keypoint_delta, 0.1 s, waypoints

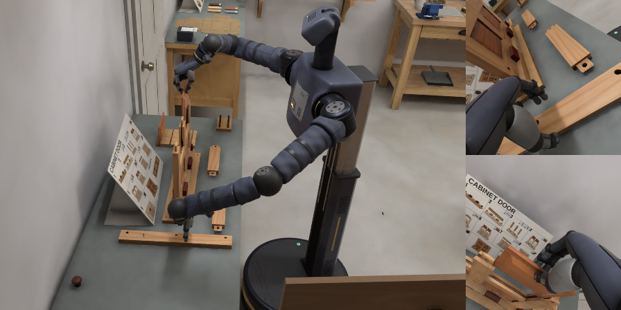R -155 846 1680, -2 100 -3, -100 -2 -4, 1, tips 15 38 124, 24 54 125, 5 53 126, -10 43 56, -22 42 51. L -112 1209 1256, 0 100 -1, -3 -1 -100, 59, tips 15 -10 124, 24 -83 125, 7 -84 126, -10 -40 66, -21 -39 60. Base. Camera 1268, 3 56 82, 100 -5 0

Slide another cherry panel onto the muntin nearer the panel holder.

R501502500495500500504501500t503521491i497491496m500488494r501499500l501499501 L500500500499500496499500505t500501500i500499500m500500500r500500500l500500500 B500500500
